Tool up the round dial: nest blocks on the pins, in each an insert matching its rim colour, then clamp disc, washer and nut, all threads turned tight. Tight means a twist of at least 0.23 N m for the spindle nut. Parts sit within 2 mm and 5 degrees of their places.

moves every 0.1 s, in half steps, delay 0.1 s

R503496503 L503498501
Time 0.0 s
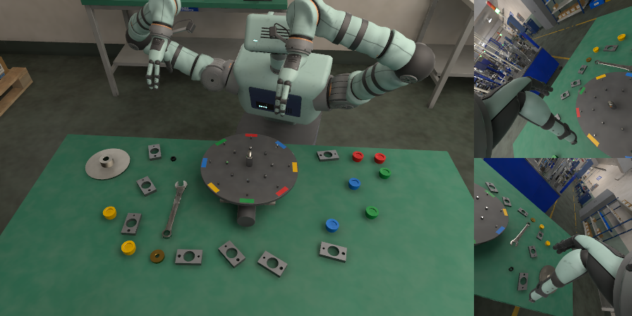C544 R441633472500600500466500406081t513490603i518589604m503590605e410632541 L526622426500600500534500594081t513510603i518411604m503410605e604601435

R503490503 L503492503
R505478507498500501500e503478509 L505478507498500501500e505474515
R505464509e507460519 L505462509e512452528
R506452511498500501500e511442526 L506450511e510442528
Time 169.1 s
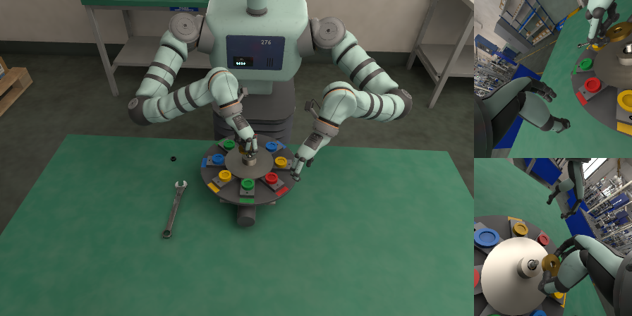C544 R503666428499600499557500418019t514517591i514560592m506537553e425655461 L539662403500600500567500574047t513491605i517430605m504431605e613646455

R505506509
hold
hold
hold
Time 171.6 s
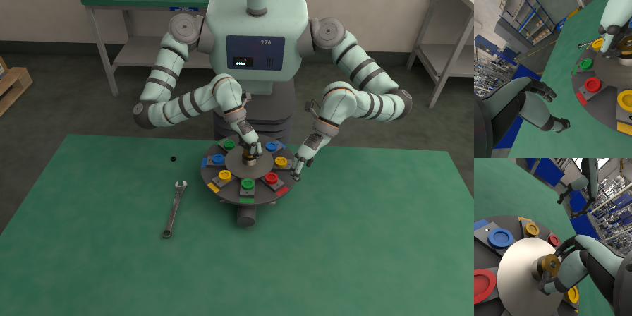C544 R506673429501600501558500418019t514517591i514560592m506537553e426660464 L539662403500600500567500574047t513491605i517430605m504431605e614646455

R499506503
R499506503
R499504503
hold
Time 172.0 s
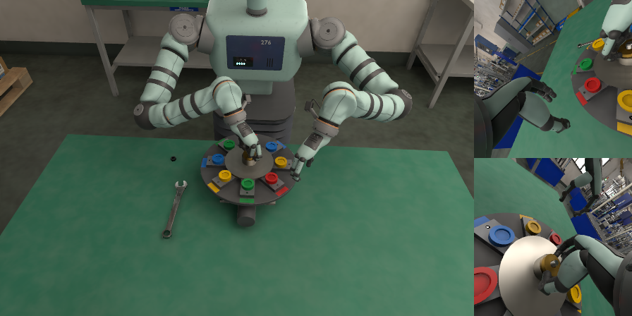C544 R505675429501600501558500418019t514517591i514560592m506537553e426662464 L539662403500600500567500574047t513491605i517430605m504431605e614646455

hold
Rt500504499i501495499
R498496501t500501500i500499500
Rt500499500i500501500
Rt500498500i500502500
Rt500497500i500502500
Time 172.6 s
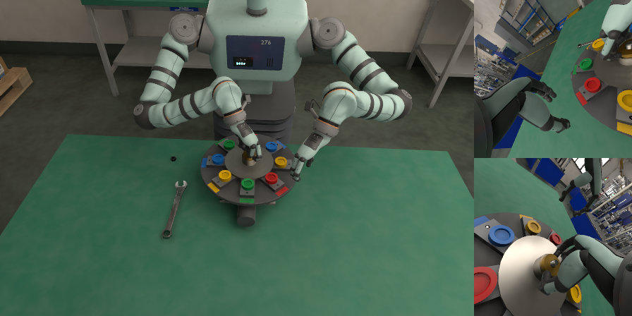C544 R505674429501600501558500418021t514516591i514561592m506537553e426662465 L539662403500600500567500574047t513491605i517430605m504431605e613646455

Rt499497500i499502500
Rt499493500i499509499m500499503
R499494503i499509500m500500505
R499478504498498501500t499496500i499506500m500500506
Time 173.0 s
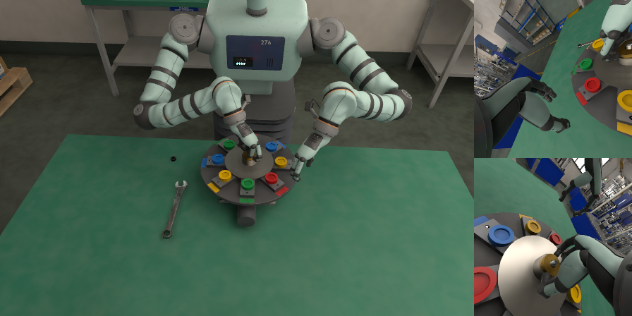C544 R505674429501600501558500418026t513512591i513565592m506537553e426662465 L539662403500600500567500574047t513491605i517430605m504431605e613646455

R496458506498496501500m500500505
R477444512500490500500m500500504
R452442521500484500500i500499500m500500503
R426470532500482500500e433492534
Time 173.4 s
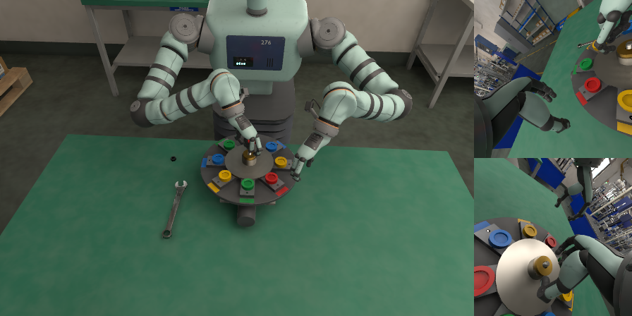C544 R503667430500600500561500421033t512508591i512571592m506537560e424656462 L539662403500600500567500574047t513491605i517430605m504431605e614646455

R408502540500480500500e422520567
R402524542501480502500e418530588
R402532542501480502500e425530600
R404538542501480502500e432530610
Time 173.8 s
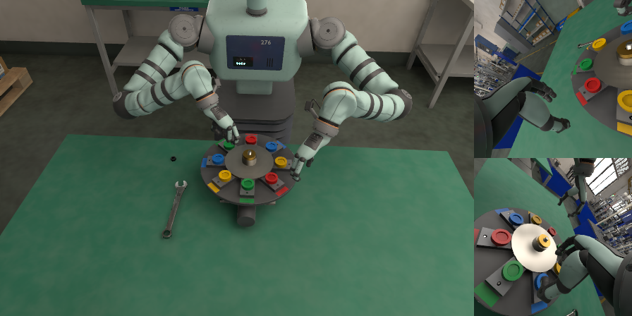C544 R482667439501600499573499432033t512508591i513570592m506537562e403659481 L539662403500600500567500574047t513491605i517430605m504431605e614646455

R408542540501480502500e444526615
R412548539501480502500e458526616
R414556538501480502500e472526614
R418564537503480501500e484526607
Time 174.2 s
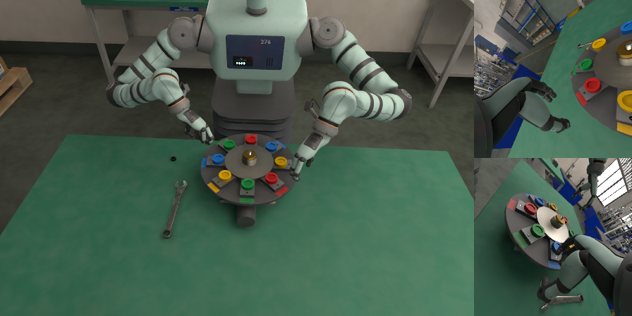C544 R463677448501600499583499444033t512508591i513570592m506537562e394666507 L539662403500600500567500574047t513491605i517430605m504431605e613646455

R421568534503480501500e496522599
R426570532501480502500
R435566531501482502500 L501498502
R455554522501488502500
